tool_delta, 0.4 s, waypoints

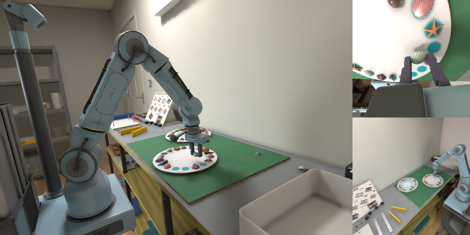R 47 318 787, 0 100 0, 71 0 -71, 31. Camera 1221, -2 20 98, 100 9 0

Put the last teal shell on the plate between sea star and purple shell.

R496536525500500506490
